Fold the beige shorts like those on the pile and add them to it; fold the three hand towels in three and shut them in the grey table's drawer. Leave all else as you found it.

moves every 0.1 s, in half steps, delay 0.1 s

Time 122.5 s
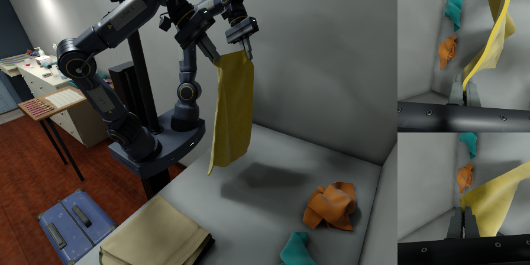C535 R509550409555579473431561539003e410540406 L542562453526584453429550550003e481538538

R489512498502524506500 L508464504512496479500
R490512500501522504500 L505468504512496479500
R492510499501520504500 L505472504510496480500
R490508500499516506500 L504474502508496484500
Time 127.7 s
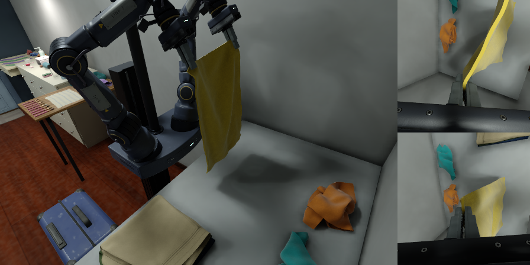C535 R488555410537587469433549556003e399539411 L526555456537587468433549556003e478539539

R443502511506500508500 L448500514508500507500e485502504
R444502512506500508500 L446502515506502508500
R445502514506500508500 L448502517506500508500
R442502516508500507500 L446502521506500508500
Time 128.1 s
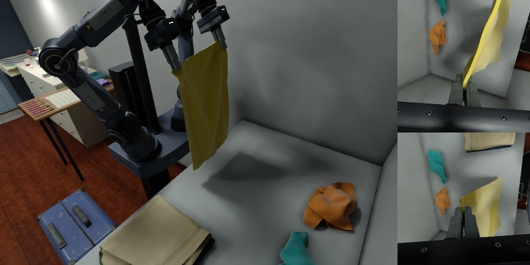C535 R476555413533590472431543558003e390540415 L515555459533590472431543558003e474539540

R439502519508502507500 L444504522508500507500
R437502520506502508500e457508533 L441504525506500508500
R438504521506500508500 L441504525506500508500
R441504522506500508500 L444504525506502508500
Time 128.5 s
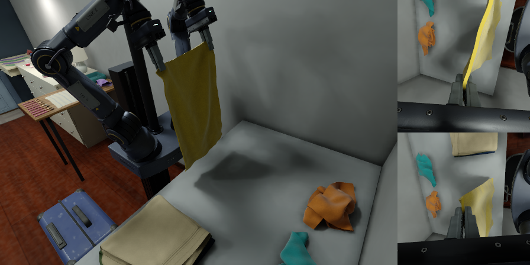C535 R465556416528593476429537560003e383541420 L505556463529593476429538559003e470540542

R444504522506500508500 L447506523506502508500
R453506518505500506500 L456506521506500508500
R461508515505500506500 L464506519508500507500
R471508512505500506500 L474508515506500505500
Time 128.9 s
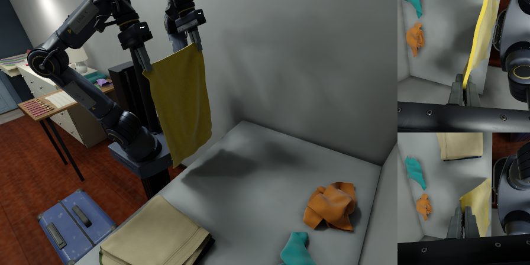C535 R453557420524595480427531561003e374544427 L494557468524595480427531561003e465542545

R482508509505500506500 L483510510505500506500
R490514507504500505500 L489514506e487504502
R494520505 L494520505
R495524504501500502500 L494524505501500502500
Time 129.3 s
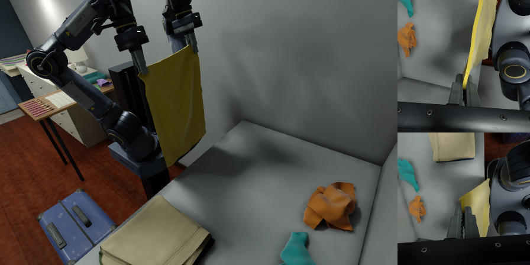C535 R450560422521596482426527562003e373545428 L491560470521596482427528562003e464542546

R496528505 L495528504
R498530504 L498530504
R498532501 L500532503501500502500
R498530501501500502500 L500530503
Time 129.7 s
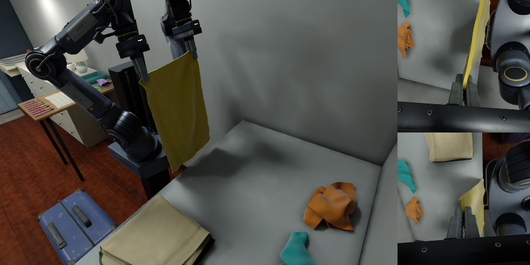C535 R449566423520596483426527562003e370547430 L490566471521596482426527562003e461544548

R498526501 L498526501
R501516502 L498516501
hold
hold
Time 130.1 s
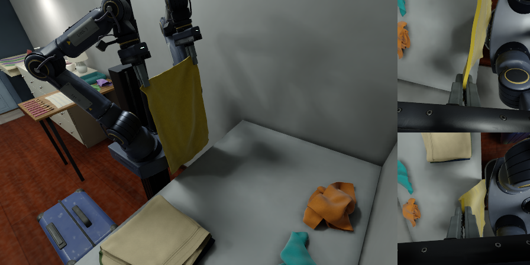C535 R449571423520597483426526562003e367548431 L490570471520596483426527562003e460545550

L503500500501500502500
hold
hold
hold
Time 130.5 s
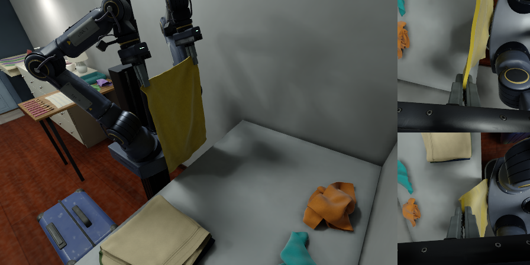C535 R449571423520597483426526562003e368548431 L490571471520597483426526562003e460545550

R504500499 L504500499
hold
hold
hold
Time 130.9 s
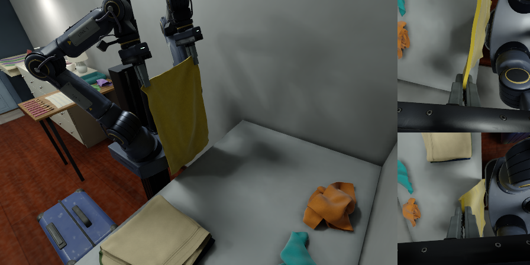C535 R450571423520597483426526562003e368547431 L491571471520597483426526562003e460545550

hold
hold
hold
hold
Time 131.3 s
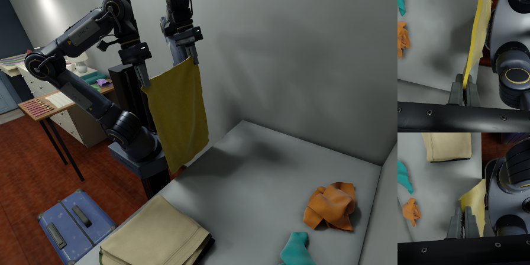C535 R450571423520597483426526562003e368547431 L490571471520597483426526562003e460545550

hold
hold
hold
hold
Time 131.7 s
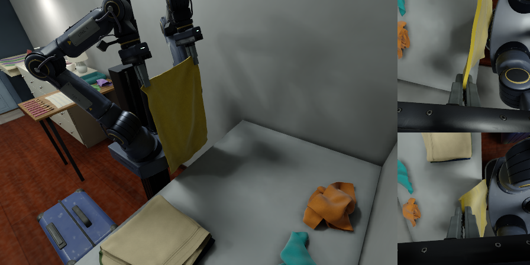C535 R450571423520597483426526562003e368547431 L490571471520597483426526562003e460545550

hold
hold
R511500492 L511500492
R521500482499500498500 L521500482500500500500
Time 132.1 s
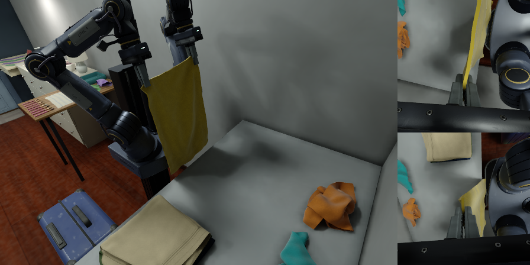C535 R450571423520597483426526562003e368547431 L491571471520597483426526562003e460545550

R529500475 L529500475
R531502474499500498500 L531502474499500498500
R532504473499500498500 L532504473e518488481
R534504472 L532504473499500498500e521488482
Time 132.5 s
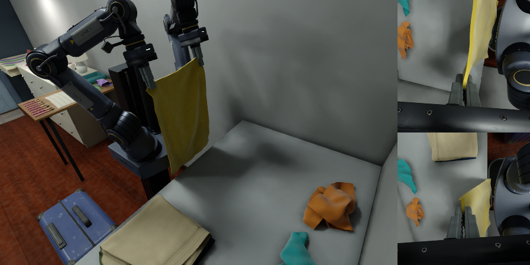C535 R456571417521596482426527562003e372545429 L497571465521596483426527562003e465542546

R534504472499500498500 L534504472499500498500
R535506471 L535506471498500497500
R537508469498500497500 L537508469
R539510468 L539510468496500498500
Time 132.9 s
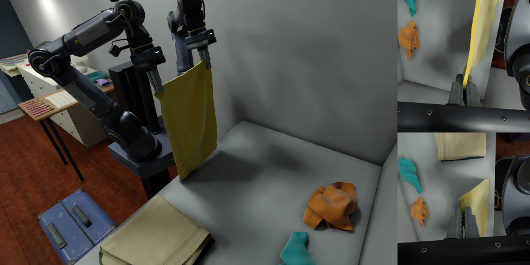C535 R464573410522596481427529562003e378542425 L505573458522596482427529562003e473539541

R539512468498500497500 L539514468
R539518468498500497500 L539518468498500497500
R539524468498500497500 L539522468
R539528468498500497500 L539528468498500497500
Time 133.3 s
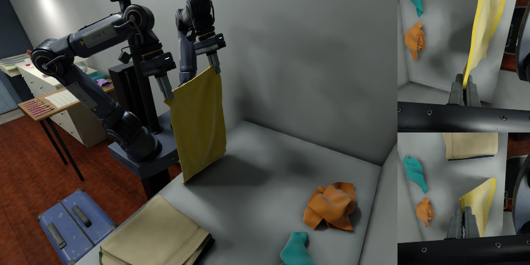C535 R473577403524595480427531561003e384541421 L513576451524595480427531561003e484538537

R539530468498500497500 L540532467
R537534467498500497500 L537534467498500497500
R539534468498500497500 L537534467
R537534469498500497500 L535534471496500498500
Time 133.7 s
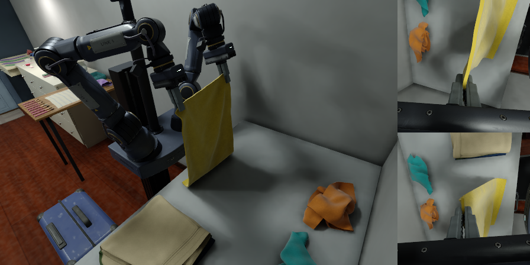C535 R481584396526594479428533561003e389540417 L522584444526594479428533561003e501540533

R535534471498500497500 L535534471
R531534471 L534532472498500497500e559518478
R531534474498500497500 L531534471e556518478
R531536474 L531536474498500497500e544516479
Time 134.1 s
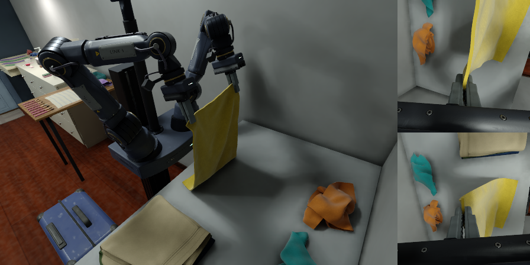C535 R488591390527594478428535560003e394539413 L529590438527594477428535560003e510543530

R529536475498500497500 L529536475
R528536474 L529538475498500497500
R527536477498500497500 L527536477
R526536478 L526536478498502497500
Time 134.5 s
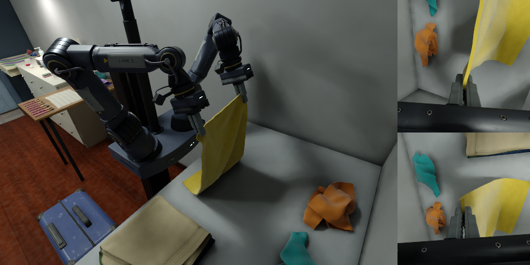C535 R495599384528593476429537560003e400539409 L536599433528593476429537560003e519546525

R524536479498500497500 L526536478
R523534480 L524534482498500497500
R522534483 L521532482
R521532484498500497500 L518532484
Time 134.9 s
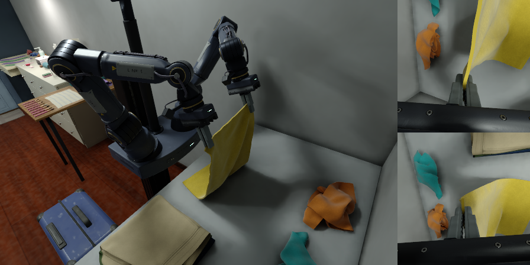C535 R501607380529592475429538559003e406540405 L541607428530592475430539560003e525549521

R518530484 L518532484499500498500
R515530486 L518530487498500497500
R513528488499500498500 L513526488
R512524489 L513524490
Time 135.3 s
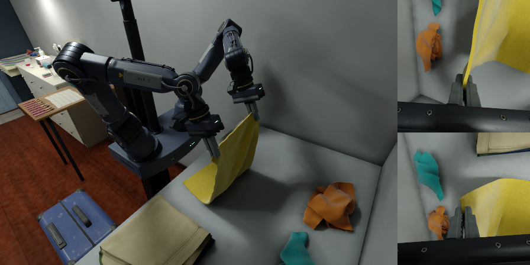C535 R505614376530592474430540559003e411541401 L546614424531592475430540559003e530552517

R506514495499500498500 L506514495
R502504499 L502504499
L498498501499500498500
hold
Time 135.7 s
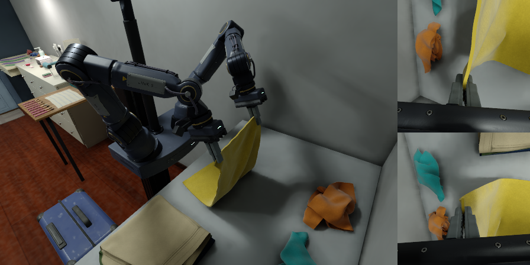C535 R506616375531591474430541559003e413542399 L547616423531592474430540559003e531553516

hold
hold
L498496504
R497498502 L495496504
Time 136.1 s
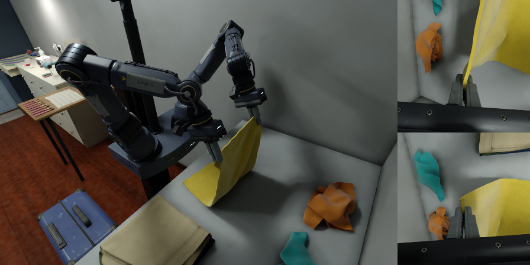C535 R506616375531591474430541559003e413542399 L547617423531592474430540559003e531553516

hold
hold
hold
hold
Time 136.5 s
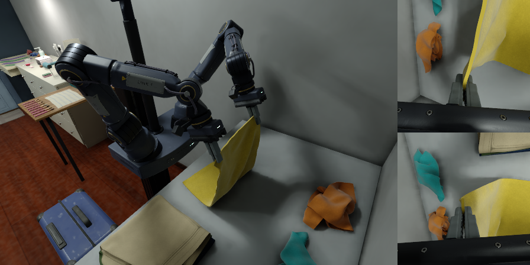C535 R506616375531591474430541559003e413542400 L547616423531592474430540559003e531553516

hold
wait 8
R502508499500504500500 L506508495499504498500
R504520495500508500500 L513520488499508498500e523518490
R508528491499510498500 L517528482500510500500
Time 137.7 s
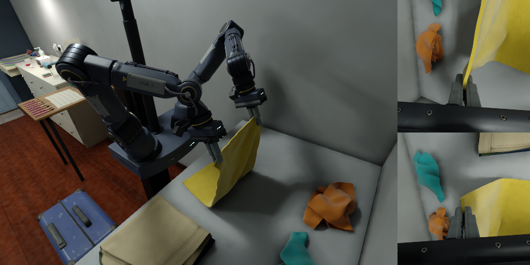C535 R507618375530591474431540560003e413542399 L548618422531591473431541560003e532554516

R509530488499510498500 L517530480500510500500
R510532487500512500500 L520530477499512498500
R511532484500512500500 L522534476499512498500
R512536483499512498500 L523536475499514498500
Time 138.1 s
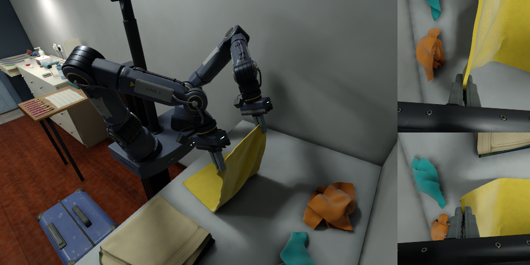C535 R509625372528591471436540566003e418543397 L552624418529591471436541566003e537558512

R514540482499514498500 L524538472499514498500
R516538481500514500500 L522540473500512500500
R517538480500510500500 L524540472500512500500
R516540478500506500500 L524540472
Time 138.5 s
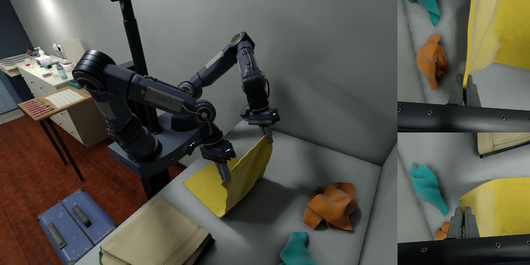C535 R513634367525591468443541572003e428547393 L558634411525592469443540572003e544566506

R516540478 L524538472e524538472
R515538476 L523536475
R516534475 L523536475
R516532478 L520532477
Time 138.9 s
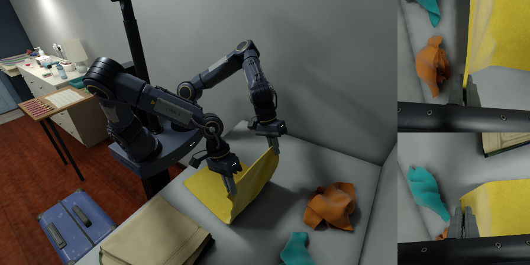C535 R516642362525591468444541572003e433550390 L563642405525592468444540572003e547572502

R514530479 L519530478
R514526482 L516526481
R512522483 L512522483
R507512490 L508512491
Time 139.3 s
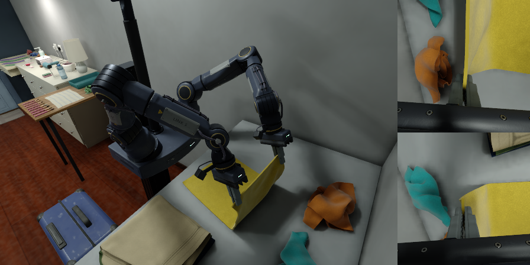C535 R520648358525591468444540572003e438554387 L567648401525591468444540572003e550577496

hold
hold
hold
hold
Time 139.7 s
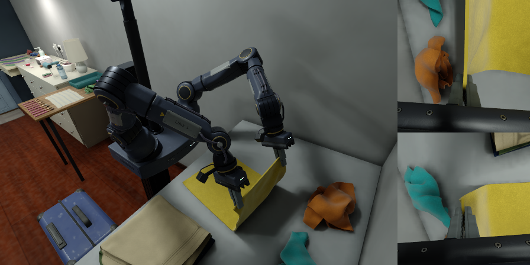C535 R521649357525591468444541572003e439555386 L568649400525591468444541572003e550579495

hold
hold
hold
hold
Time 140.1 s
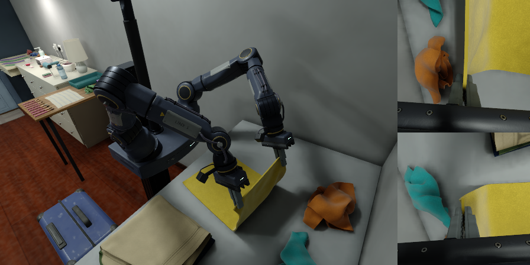C535 R521649357525591468444541572003e439555386 L568649400525591468444541572003e550579495

hold
R491506512501500502500 L494506509
R485514524502498503500 L489514518501500502500
R481518532502496503500 L485518524
R481522534504494505500 L487520525501498502500
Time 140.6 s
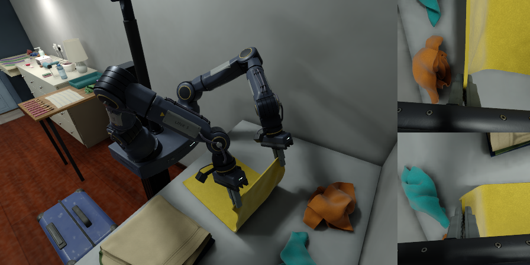C535 R519651360524592469442539572003e439554387 L567651402525592469443540572003e550578497

R479526536506494505500e501506494 L485526526
R478530537506496505500e501508492 L483530528501498502500
R475532537505496506500 L482532529504498502500
R475534537505494506500 L481532527
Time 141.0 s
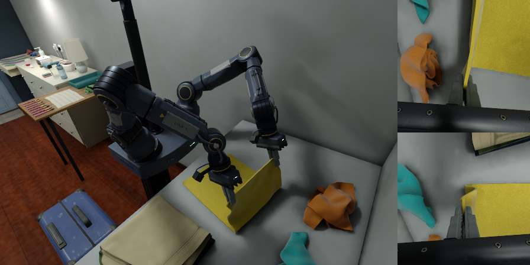C535 R515657366522594473439535571003e439555386 L564657407524592470442539571003e551578499

R474536535506494505500 L481536527501500502500e507510510
R474540532506496505500 L481540527501500502500e509514508
R476540531504498505500 L479540526501500502500e508514504
R476540531504498505500 L481540524504500502500
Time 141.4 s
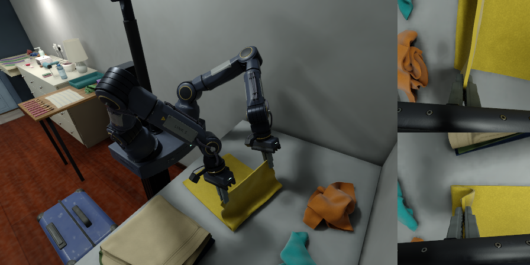C535 R510664373519596477435529570003e441556386 L560664412523593471441537572003e552579501

R477540530505498504500 L480540523
R478540524 L481540522
R480538523502498503500 L483538520501500502500
R482536519504498505500 L483536518
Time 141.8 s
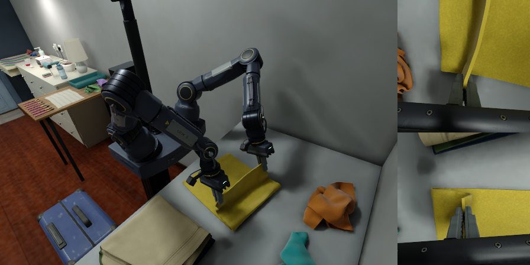C535 R505674380517597480433526570003e446558386 L556674417523594473440535572003e553582501

R485534516 L484534515
R487528512501500502500 L488528511
R490516510501500502500 L493514508
L495504504503500500500
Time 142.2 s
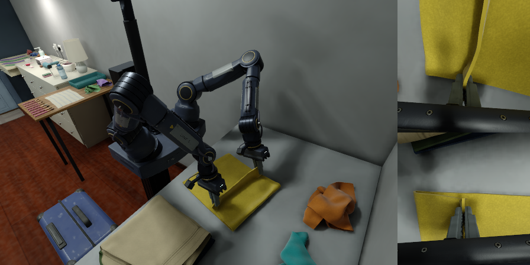C535 R503681382515597482432523570003e449560386 L554681420522594473440535572003e554583501

hold
hold
hold
R498502501500500500508 L498500501500500500510
R498502501500500500519 L498502501500500500519
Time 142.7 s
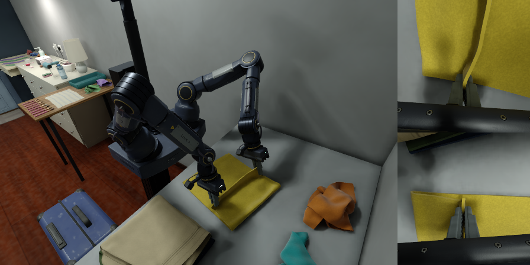C535 R502681383514597482432523570003e449560386 L554681420522594474440534572003e554584500

R497502502 L497502502
hold
hold
R498498501500500500509 L498498501500500500510
